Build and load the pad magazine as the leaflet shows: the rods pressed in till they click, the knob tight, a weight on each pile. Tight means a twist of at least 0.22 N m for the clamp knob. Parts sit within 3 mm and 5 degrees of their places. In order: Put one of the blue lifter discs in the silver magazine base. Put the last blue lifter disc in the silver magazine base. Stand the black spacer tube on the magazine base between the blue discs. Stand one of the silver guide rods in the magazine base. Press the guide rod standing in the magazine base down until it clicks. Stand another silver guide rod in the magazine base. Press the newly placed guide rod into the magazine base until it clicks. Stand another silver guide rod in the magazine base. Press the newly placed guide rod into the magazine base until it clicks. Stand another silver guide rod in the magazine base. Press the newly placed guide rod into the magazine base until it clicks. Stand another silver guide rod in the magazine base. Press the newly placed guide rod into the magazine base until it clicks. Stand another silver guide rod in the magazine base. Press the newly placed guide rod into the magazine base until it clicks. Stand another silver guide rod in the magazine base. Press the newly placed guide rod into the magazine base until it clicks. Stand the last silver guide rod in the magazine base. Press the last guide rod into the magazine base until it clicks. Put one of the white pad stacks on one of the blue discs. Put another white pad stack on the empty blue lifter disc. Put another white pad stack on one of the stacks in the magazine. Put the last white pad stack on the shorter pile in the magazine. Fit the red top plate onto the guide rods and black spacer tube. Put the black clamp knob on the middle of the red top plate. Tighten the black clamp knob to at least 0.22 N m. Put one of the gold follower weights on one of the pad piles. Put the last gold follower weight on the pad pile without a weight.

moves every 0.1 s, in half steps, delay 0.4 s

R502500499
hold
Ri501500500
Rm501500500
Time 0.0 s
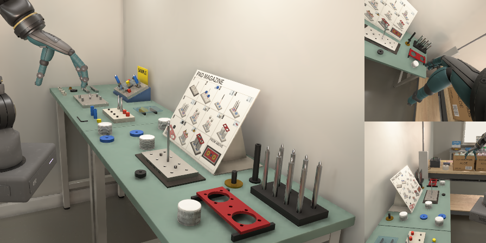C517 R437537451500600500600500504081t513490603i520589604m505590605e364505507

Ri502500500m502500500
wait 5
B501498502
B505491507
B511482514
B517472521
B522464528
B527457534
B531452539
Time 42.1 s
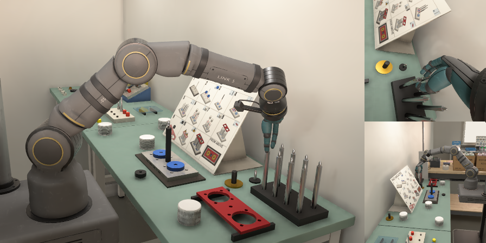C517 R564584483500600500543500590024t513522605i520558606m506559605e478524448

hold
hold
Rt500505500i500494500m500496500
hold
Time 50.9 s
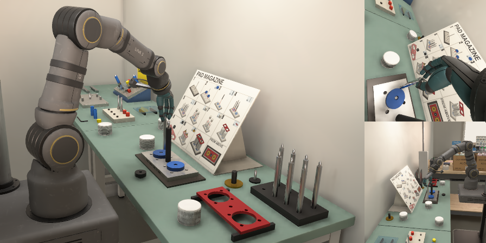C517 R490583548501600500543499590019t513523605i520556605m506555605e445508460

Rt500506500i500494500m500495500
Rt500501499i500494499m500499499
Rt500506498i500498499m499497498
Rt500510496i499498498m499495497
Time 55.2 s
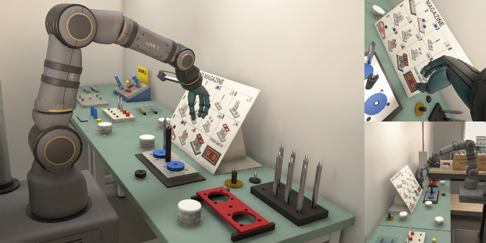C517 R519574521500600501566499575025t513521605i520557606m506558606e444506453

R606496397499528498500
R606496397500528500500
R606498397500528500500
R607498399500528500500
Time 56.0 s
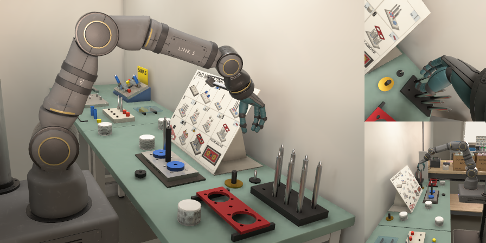C517 R554573488499600500587500550025t513521605i520557606m506558606e458511453

hold
hold
hold
hold
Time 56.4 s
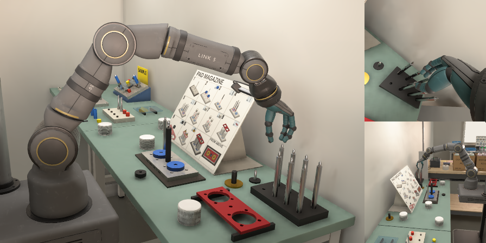C517 R567575475499600500593501536025t513521605i520557606m506558606e468515452

hold
hold
hold
R498500501
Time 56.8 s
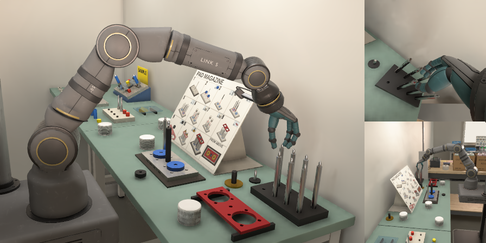C517 R569577473500600500594500534025t513521605i520557606m506558606e469516452

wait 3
R502514499
R502528499
R502542499
R503548501
R502548499
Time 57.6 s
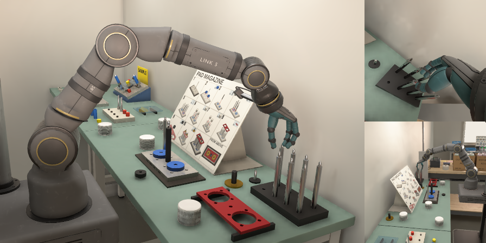C517 R568577474500600500594500534025t513521605i520557606m506558606e468516452

R500544500
R500530500
R500516500
hold
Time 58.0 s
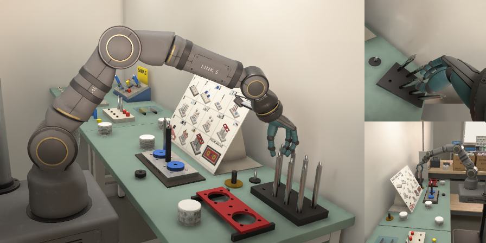C517 R569584474500600500594500534025t513521605i520557606m506558606e470517453

hold
hold
Rt500504500i500496500m500496500
Rt500506500i500494500m500494500
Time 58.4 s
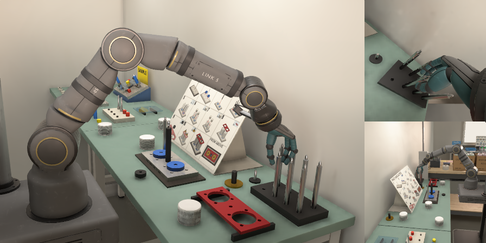C517 R569589474500600500594500534025t513521605i520557606m506558606e471518453

Ri500494500m500494499
Rt499505500i500494500m500493499
Rt499504500i500494500m500494500
Rt500504500i500494500m500495500
Rt500503500i500493500m500495500
Rt500502499i500497499m500498499
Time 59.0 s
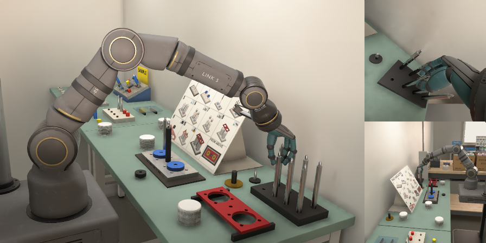C517 R569589474500600500594500534015t513525605i520553606m506553606e471518452

Rt500507498i499497498m499497498
hold
Rt501508498
Rt501507498m500498499
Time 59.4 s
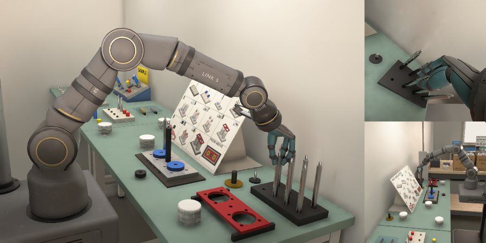C517 R569589474500600500594500534008t513527605i520547606m506548606e471518452

hold
hold
R500486500
R500474500
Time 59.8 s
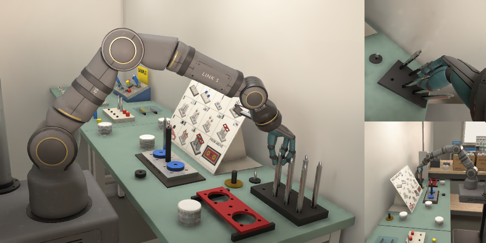C517 R569589474500600500594500534006t512528605i520546605m505548605e471518452

R500454500
R496444502
R480436518502498499500
R458440536
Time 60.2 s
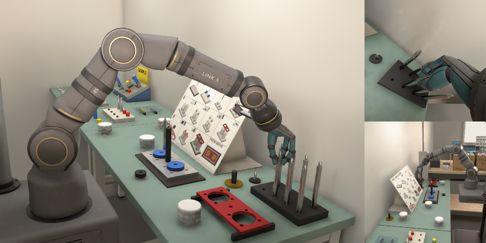C517 R569588474500600500594500534006t513529604i520547605m505548605e471518452

R432456559500496500500
R414476576500494500500
R402492585
R399498586500494500500
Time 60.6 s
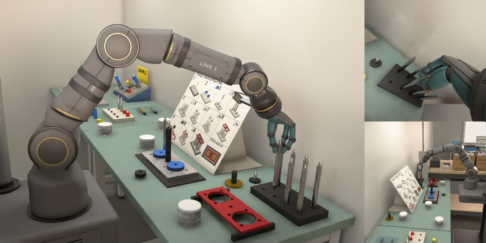C517 R567579475500600500594500534006t513529604i520547605m505548605e469516453

R399500586500496500500
R400500588500496500500
R400500588500496500500
R398500589500494500500
